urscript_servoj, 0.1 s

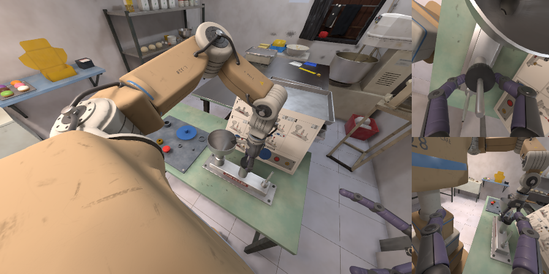R joints 77 32 -88 73 -53 70 109, 348 -72 1096, -50 85 -14, 84 52 17, 126, tips 0 -74 146, 0 74 147. L joints 105 22 -127 97 -57 10 28, 405 224 929, 0 0 -100, 72 70 0, 48, tips 0 32 146, 0 -32 146. Torso joints 569. Base. Head 54 47. Camera 66 64 1439, 41 55 -73, 80 -59 0
servoj([1.3485, 0.5568, -1.5300, 1.2716, -0.9299, 1.2249, 1.9015]) # right
rq_move(0) # right
set_thumb([0.000, -0.074, 0.146]) # right
set_index([0.000, 0.074, 0.147]) # right
servoj([1.8382, 0.3773, -2.2247, 1.6854, -0.9916, 0.1774, 0.4838]) # left
rq_move(159) # left
set_thumb([0.000, 0.032, 0.146]) # left
set_index([0.000, -0.032, 0.146]) # left
set_torso([0.569])
set_base([0.000, 0.000, 0.0000])
set_head([0.9344, 0.8117])

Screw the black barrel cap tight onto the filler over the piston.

servoj([1.3486, 0.5581, -1.5275, 1.2737, -0.9310, 1.2237, 1.9030]) # right
servoj([1.8358, 0.3801, -2.2200, 1.6871, -0.9942, 0.1737, -0.0373]) # left
rq_move(189) # left
set_thumb([0.000, 0.009, 0.139]) # left
set_index([0.000, 0.001, 0.135]) # left
